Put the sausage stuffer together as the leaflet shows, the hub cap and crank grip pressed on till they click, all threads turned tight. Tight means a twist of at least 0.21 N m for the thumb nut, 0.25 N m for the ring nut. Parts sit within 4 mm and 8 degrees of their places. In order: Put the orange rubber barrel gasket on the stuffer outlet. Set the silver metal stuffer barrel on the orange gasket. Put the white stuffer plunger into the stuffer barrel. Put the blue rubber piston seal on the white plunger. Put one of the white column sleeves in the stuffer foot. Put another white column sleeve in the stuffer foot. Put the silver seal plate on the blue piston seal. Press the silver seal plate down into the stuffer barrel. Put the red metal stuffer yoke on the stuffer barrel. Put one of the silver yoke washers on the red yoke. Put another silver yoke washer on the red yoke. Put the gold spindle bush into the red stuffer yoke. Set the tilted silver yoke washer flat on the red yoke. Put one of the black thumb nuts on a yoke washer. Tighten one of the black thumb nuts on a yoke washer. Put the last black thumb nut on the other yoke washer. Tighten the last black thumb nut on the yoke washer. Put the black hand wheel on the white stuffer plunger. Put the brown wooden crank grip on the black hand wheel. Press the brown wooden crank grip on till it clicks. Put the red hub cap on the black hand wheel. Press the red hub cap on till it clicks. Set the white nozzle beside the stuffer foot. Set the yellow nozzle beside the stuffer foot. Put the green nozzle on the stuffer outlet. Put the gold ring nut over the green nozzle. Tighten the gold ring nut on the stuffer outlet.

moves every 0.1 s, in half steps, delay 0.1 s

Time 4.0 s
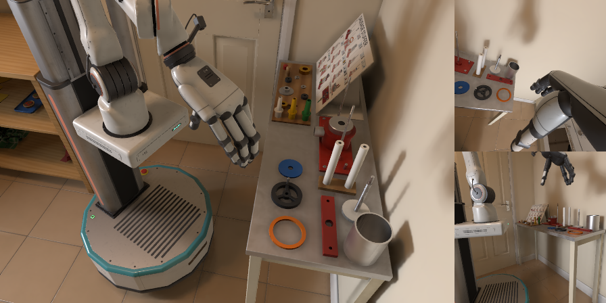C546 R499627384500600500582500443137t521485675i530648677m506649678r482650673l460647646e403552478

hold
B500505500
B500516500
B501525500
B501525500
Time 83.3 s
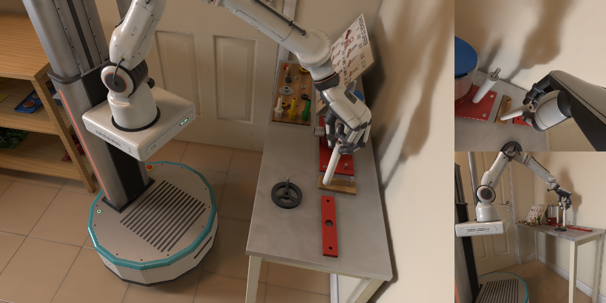C546 R584667418493599488587500450013t521548677i535583679m508579678r486557587l470557579e464563461

R498462499
R498448499t502513497r499501496l500501497
R496448499l500501497
R497450500t502514496i498491497m500495498r500501497l500501497
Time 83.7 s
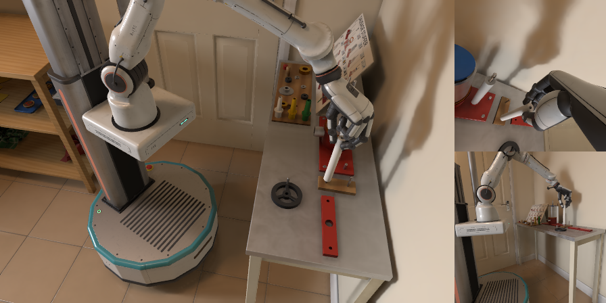C546 R584659418493599488587500450013t521548677i535584679m509579678r486558582l470559575e461561462

R498458499t502515495m500494497r500502498
R498474499t502516495i497490496
Rr499502499l500500499
hold
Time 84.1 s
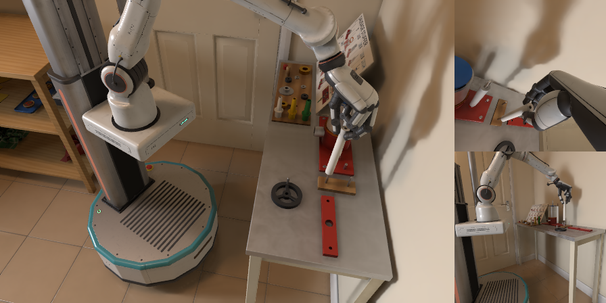C546 R584652418493599488587500450012t521548677i534584678m509579677r486560580l469559573e460561462

hold
R488476519
R479456540
R473436557
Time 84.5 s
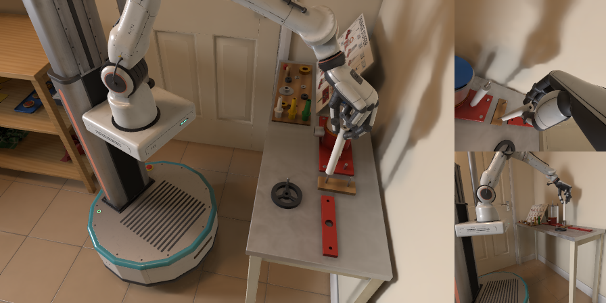C546 R583650420493599488587500450012t521548677i534584678m509579677r485561580l469559572e457559464

R469432565
R468426569500494500500
R470428571502488501500
R476426570502484501500
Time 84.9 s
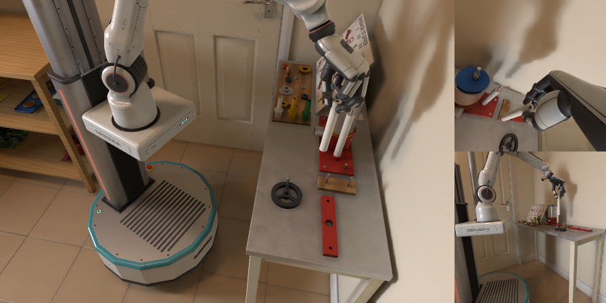C546 R577637432494599487588499452012t521548677i534584678m509579677r485561579l469559572e449555468

R483424570503482500500
R494422569504476501500
R508422567504470501500
R528430565503466500500
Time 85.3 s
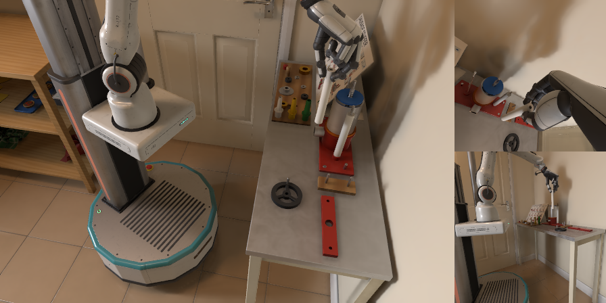C546 R574621448497599487593499464012t521548677i534584678m509579677r485561579l469559572e440553471

R543440562503464500500
R556454562504466501500
R566462565506470499500
R571470569504474498500
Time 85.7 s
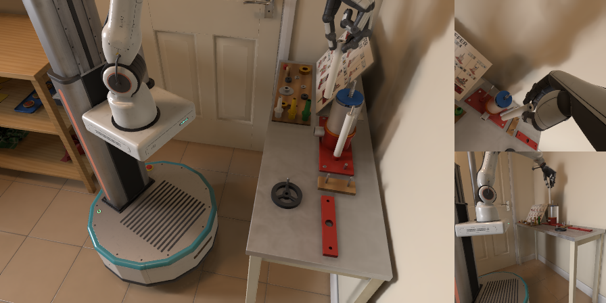C546 R585607464499599488600500492012t521548677i534584678m509579677r485561579l469559572e451556472

R570478570502478497500
R568488572502480497500
R567498570504482498500
R552514554504488498500
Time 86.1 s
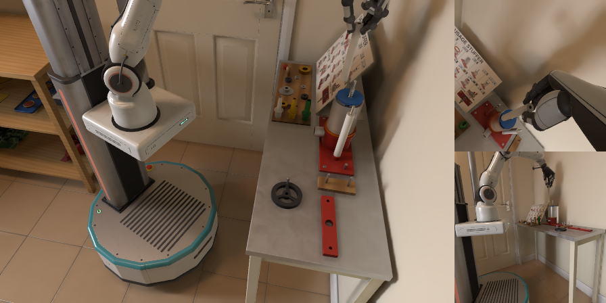C546 R600604479502599489600499508012t521548677i534584678m509579677r485561579l469559572e468564475

R533526536502496497500
R515520517
hold
hold
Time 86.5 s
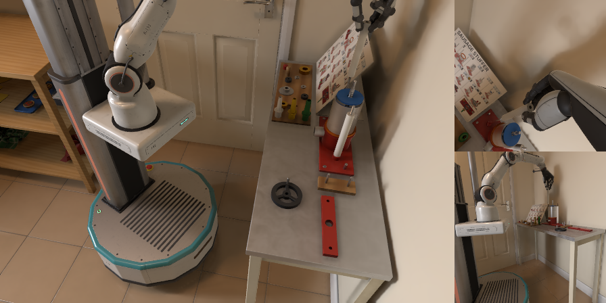C546 R607608486502600490599499511012t521548677i534584678m509579677r485561579l469559572e472567476

hold
R496498499
R494500501
R494508501
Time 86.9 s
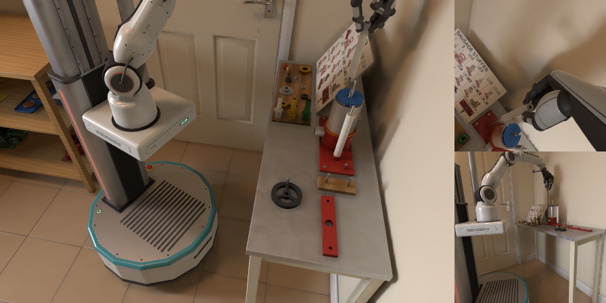C546 R607608486503600491599498511012t521548677i534584678m509579677r485561579l469559572e471567476

R496514499
R496510499
hold
hold
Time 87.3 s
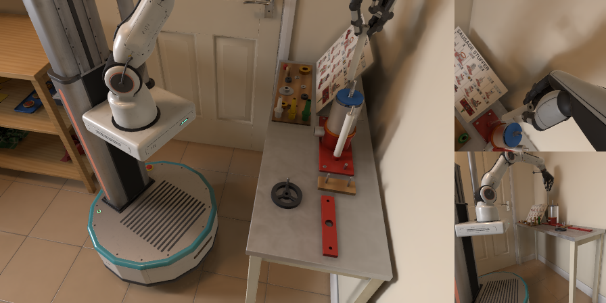C546 R606611486503600491599498511012t521548677i534584678m509579677r485561579l469559572e470566476

hold
R497520500
R497542500t501516495i498489496m500495498
R496550499
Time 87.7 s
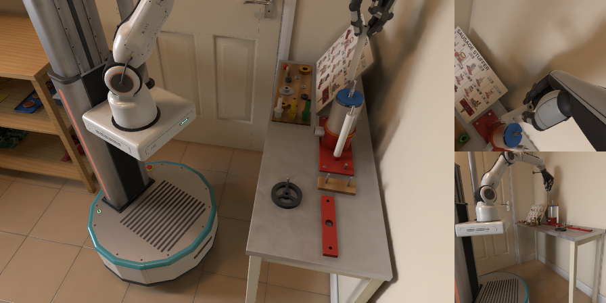C546 R606614486503600491599498511012t521548677i534584678m509579677r485561579l469559572e470566476

R496538499
R496526499
hold
hold
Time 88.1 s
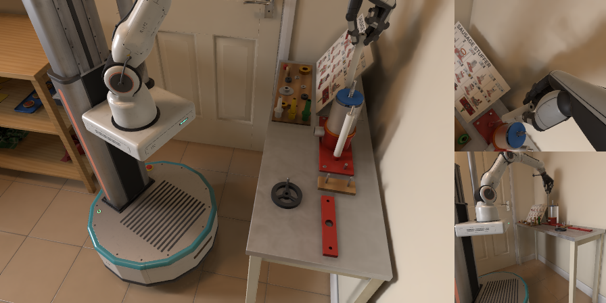C546 R606618486504599491599497511012t520548676i534583678m509579677r485561579l469559572e469565476

Rt503516495i498492498m499494497
hold
R501520496
R503518492
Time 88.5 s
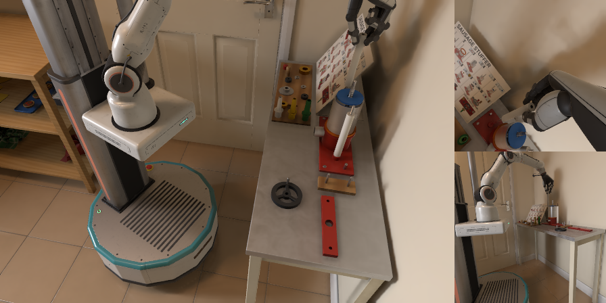C546 R607618486504599491599497511012t520548676i534583678m508579677r485561579l469559572e469565476

R502518497
R499518504
R495518506
R492520504
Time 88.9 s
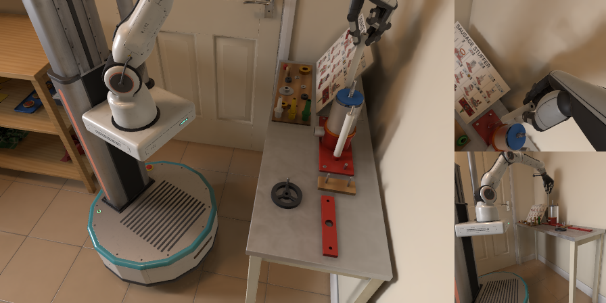C546 R607619486504599491599497511012t520549676i534583678m508579677r485561579l469559572e470566476

R490508503t501515496i498490497m500494498
R487492500
R488494496
R492498494
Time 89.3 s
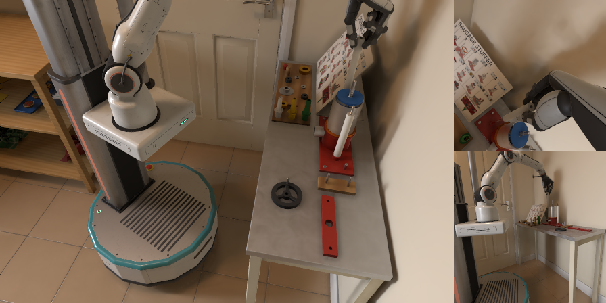C546 R606621487503600491599498511012t521548676i534583678m508579677r485561579l469559572e468565476

R495498491
R497498490
R501496493
R504498495
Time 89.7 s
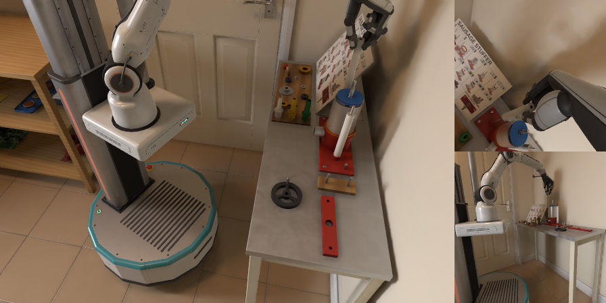C546 R606621485503600491599498511012t521548676i534583678m508579677r485561579l469559572e468564475

R506498499
R504498501
R496500505
R491504505
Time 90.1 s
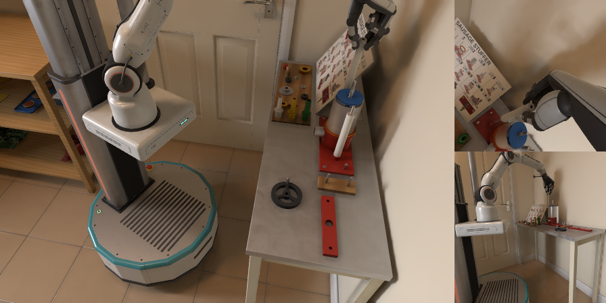C546 R607622485503600491599498511012t521548676i534583678m508579677r485561579l469559572e469565476

hold
hold
hold
R497522500
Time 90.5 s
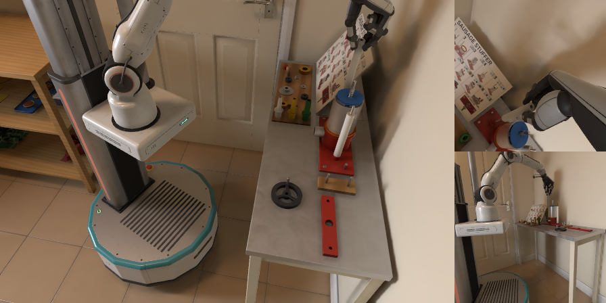C546 R606622486503600491599498511012t521548676i534583678m508579677r485561579l469559572e469565476

R497548500
R496566499t500515495i497490496
R496566499
R496568499
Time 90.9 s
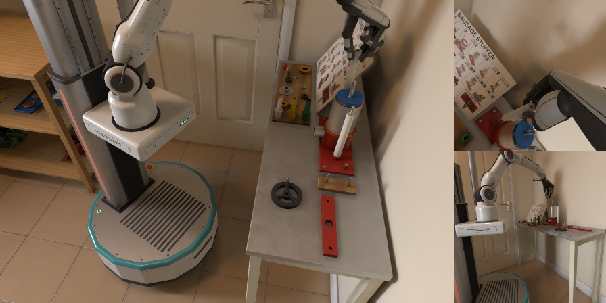C546 R606635486503600491599498511012t520548676i534583678m508579677r485561579l469559572e469565476

R497570500
R497570500
R496570499
R496568499
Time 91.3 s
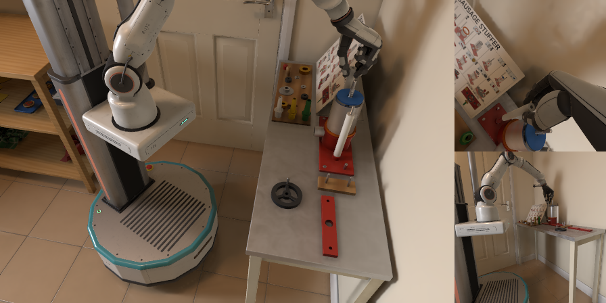C546 R607651486503600491599498511012t520548676i534583678m508579677r485561579l469559572e471566476

R496562499
R496552499
R496538499t500511497i499492498m500496498
R496518499t500504499i500497499m500499499
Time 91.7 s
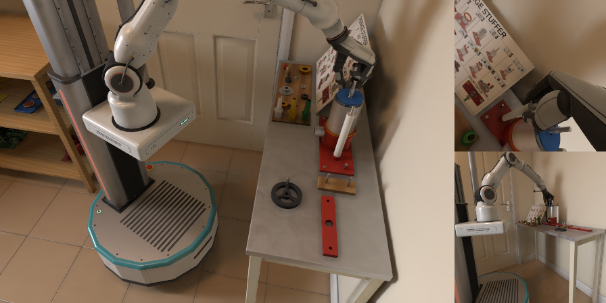C546 R607663486503600491599498511012t520548676i534584678m508579677r485561579l469559572e474568476

Rt500499500i500501500m500501500
Rt500499500m500501500
Rt500498500i499501500m500501500
Rt500497500i499502500m500502500
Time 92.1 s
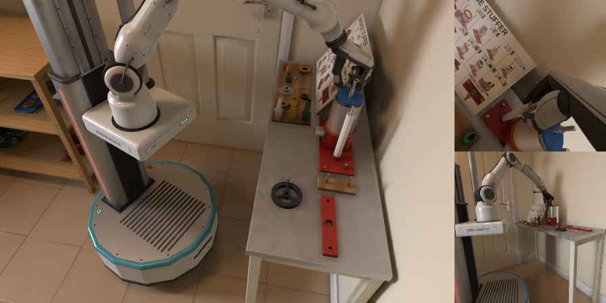C546 R606664486503600491599498511016t520546676i534586679m508581677r485561579l469559572e474568476

Rt500494500i499505499m500507500r500499502l500499502
Rt501494500i500508499m500513500r501496505
Rm501511500r500497509l501497507
Ri500503500m501505500r500499506l501499504
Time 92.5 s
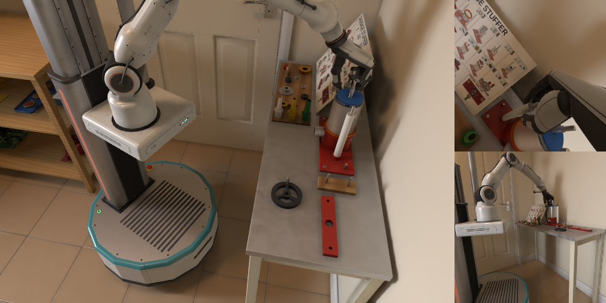C546 R606664486503600491599498511032t521540676i534594678m508593677r486557585l469558576e474568476

Rr500500504l501498507
Ri500499500m500499500r500500503l501499506
Rr500500503l501498504
Rr500500503l501500502
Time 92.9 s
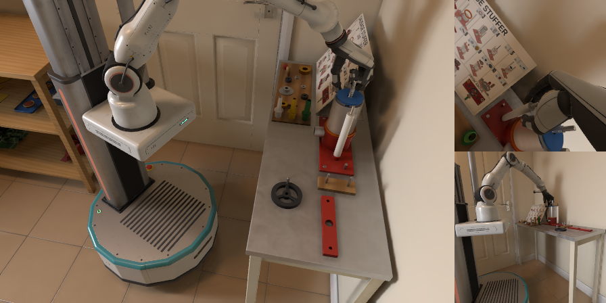C546 R606664486503600491599498511033t521540676i534593678m509593677r486557591l470555583e474568476

Rr500500503
R498494499
R498470499l500500501
R497444500
R497428500
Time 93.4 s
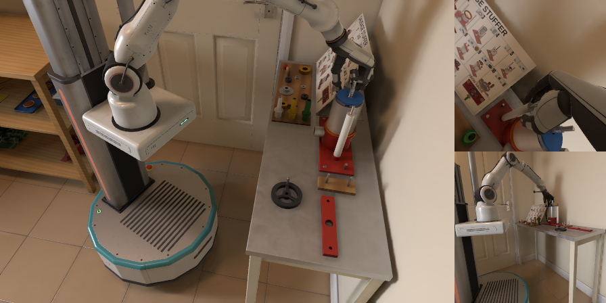C546 R607660486503600491599498511033t521540676i534593678m509593677r486557593l470555585e472567476

R496428502t500498500i500502500m500502500
R495432506
R489440517
R479464540502504501500
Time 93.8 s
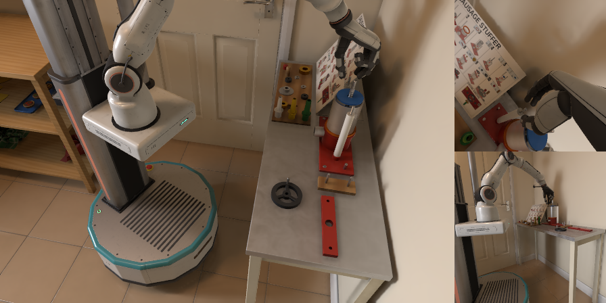C546 R606645487503600491599498511036t521538676i534595678m509595677r486557594l470555585e469565476

R469488565502508501500
R461514579503508500500
R457532581503508500500
R456546575502508501500
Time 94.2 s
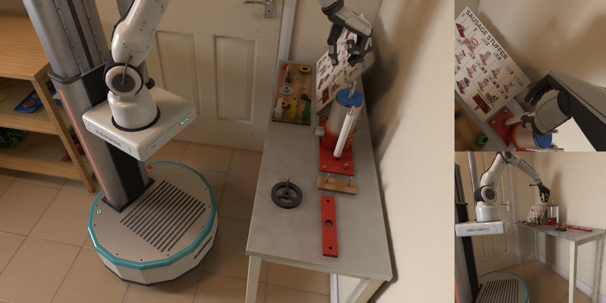C546 R599645501503600493600498506037t521538676i534595678m509595677r486557594l470555585e464562481

R457554573503508502500
R457560571504508501500
R457560568503508500500
R456564565503508500500
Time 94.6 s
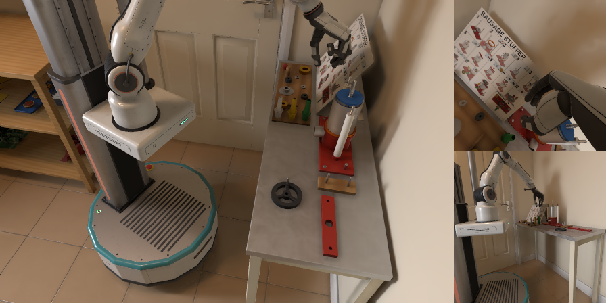C546 R590658517502600494600498499037t521538676i534595678m509595677r486557594l470555585e462562487

R458568563504508501500
R459570562504508501500
R459570562503508500500
R459570559503508500500
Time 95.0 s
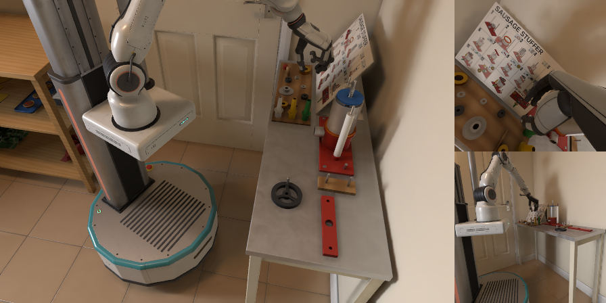C546 R582673532501600496600498493037t521538676i534595678m509595677r486557594l470555585e463564493

R458570556504508501500
R457574555503508502500
R459572555504508501500
R464566546504508501500
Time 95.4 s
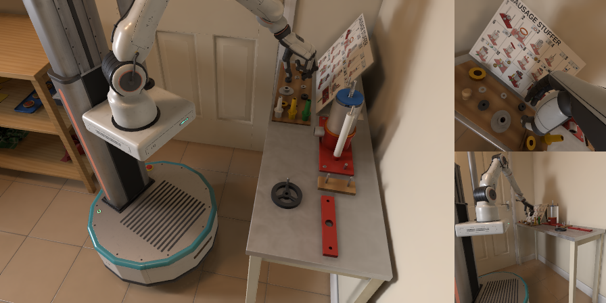C546 R573689544500600498599499487037t521538676i534595678m509595677r486557594l470555585e465568501

R472554532503508500500
R486528517
hold
hold
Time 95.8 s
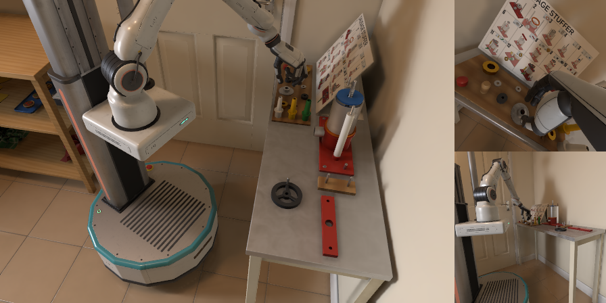C546 R568699551501600500598499482037t521538676i534595678m509595677r486557594l470555585e467571505

hold
hold
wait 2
R501498498
hold
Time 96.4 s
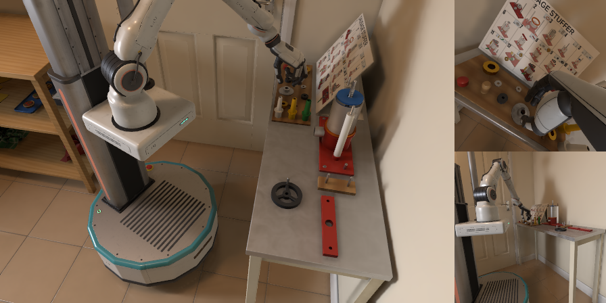C546 R568698551501600500598499483037t521538676i534595678m509595677r486557594l470555585e467571505

hold
hold
R498514499
R498530499
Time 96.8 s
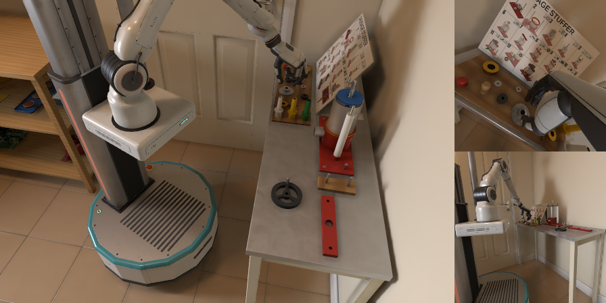C546 R568699551501600500598499483037t521538676i534595678m509595677r486557594l470555585e467571505

R498536499
R498532499
R497518498
hold
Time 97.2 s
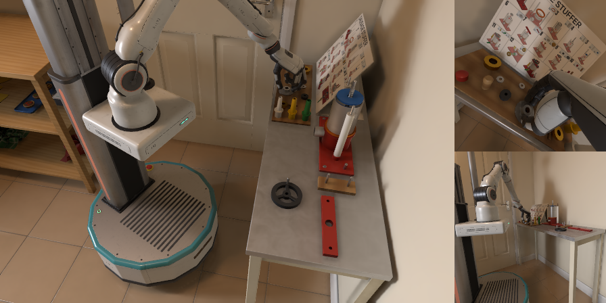C546 R568706550500600500598500483037t521538676i534595678m509595677r486557594l470555585e470574507

R498498499
Rt501503500i500499500m500498500
Rt501505500i500497500m500496500
Rt501500500
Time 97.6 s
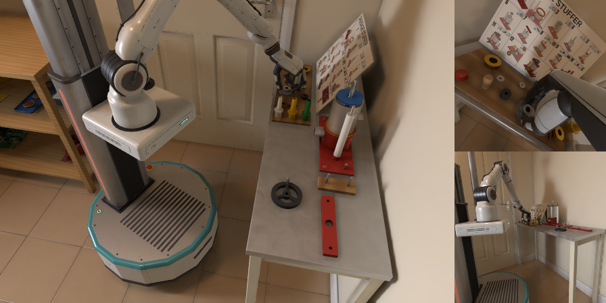C546 R568706550500600500598500483033t521539676i534594678m509593677r486557594l470555585e470574507

Ri500497500m500496500
Ri500497500m500496500
Rt500499500i500497500m500496500
Ri500496500m500496500
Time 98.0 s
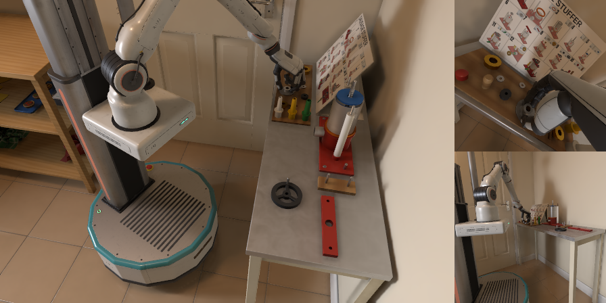C546 R568706550501600500598499483030t521538676i534590678m509588678r486557594l470555585e470574507

Ri500496500m500499500
Ri500496500m500501500
Ri500496500
Rt500502500i500501500m500499500
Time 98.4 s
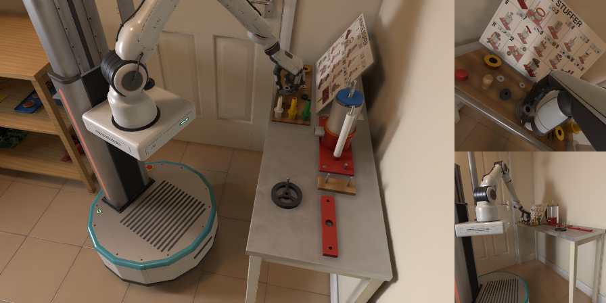C546 R568706550501600500598499483028t521537676i534586678m509588678r486557594l470555585e470574507

Rt500508499i499499499m500496499r500500498l501500498
Rr500500496l501501496
Rt500506499r500500496
R498496499t501505499i500496499m500497499r500500496l501501496
R498486499t501506498m500496499r500500496l500501497
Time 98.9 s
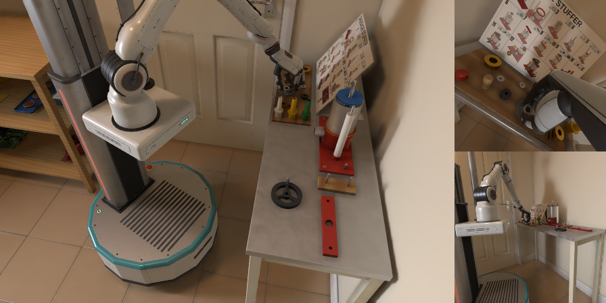C546 R568706550500600500598500483023t521542676i533586677m509585677r486557590l470556581e470574507

R498474499t501507498i500495499r500501496l500501497
R500466500t500509498i499495499m500496499r500501496l500501497
R500468500t500510498m500495498r500501496l500501497
R497482500t500511498i499494499l500501497
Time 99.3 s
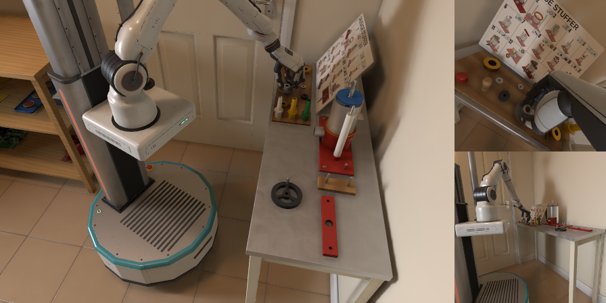C546 R568701550501600500598499482021t522542676i534585678m509584677r486558584l470558577e468572505

R497492500t501512497i499493498m499494498r499501497l500501497
Rt501513497i499492498m499493498r499502498
Rt501514496m499492497
R501494496500502500500t501516496i498492498
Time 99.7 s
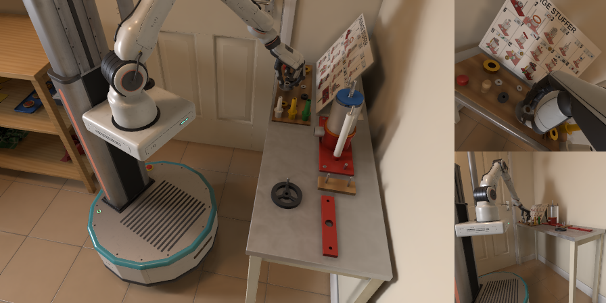C546 R568700551501600500598499483020t522543676i534584678m509584678r486559581l469559573e467571505

R510474477500508500500t501517496i498491498m500492497r500501499
R522452459501512498500
R531434441501514498500
R533428432500514500500
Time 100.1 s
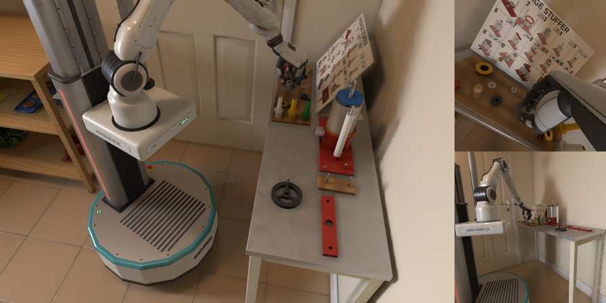C546 R571695546501600500597499478020t522543676i534584679m509584678r486560580l469559573e467570503

R534420428500514500500
R531418428500514500500
R526416431498514499500
R522414430498514499500
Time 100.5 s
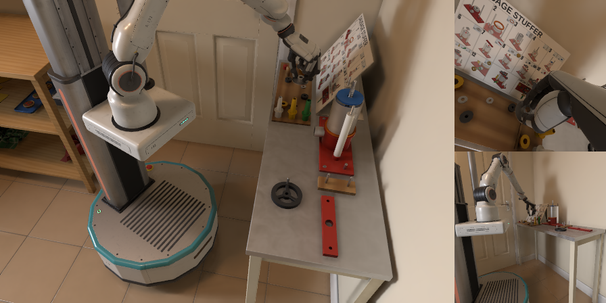C546 R579677529501600501594499466020t522543676i534584679m509583678r486560580l469559573e463564493

R520412432498512499500
R518412432498512499500
R515412433498512499500
R513410431498514499500
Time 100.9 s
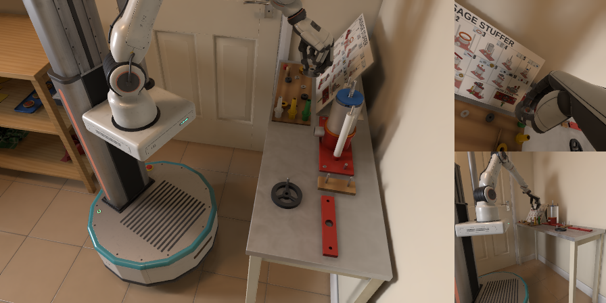C546 R584658515502600501590498457020t522543676i534584679m509583678r486560580l469559573e458560487

R514412430498514499500
R514416430500514500500
R515420426500514500500
R518426420498514499500
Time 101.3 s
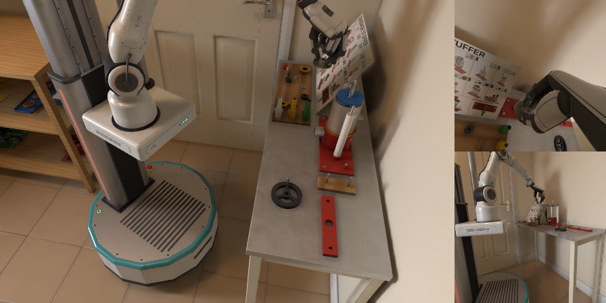C546 R587640499503600501585498448020t522543676i534584679m509583678r486560580l469559573e456559482

R524442415498516499500
R535456408498516499500
R544486405498514499500
R546510409498512499500
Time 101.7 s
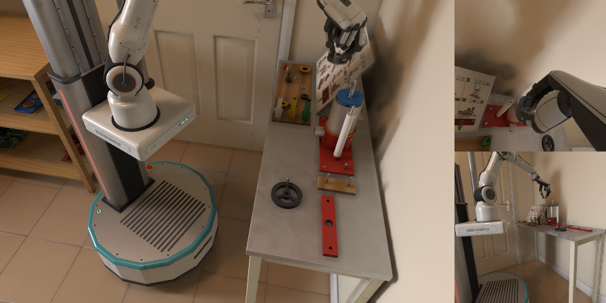C546 R594628480504600500579497439020t522543676i534584679m509583678r486560580l469559573e462561479

R540532427498508499500
R531538448
R515524474
Rt500516495i498490496r500501499l500500499
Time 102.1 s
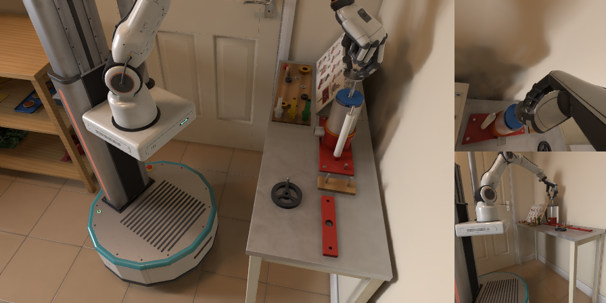C546 R603635466503600500576498435020t522543676i534584679m509584678r486560580l469559573e469565476

R496496502
hold
hold
hold
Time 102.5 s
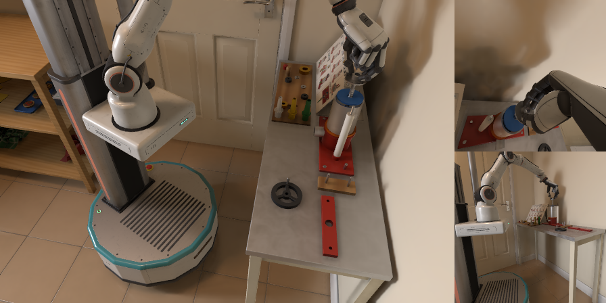C546 R603636466504600500576497435020t521543676i533584678m509583678r486561580l469559572e469565476

hold
R496496502
hold
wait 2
R497496500498500499500
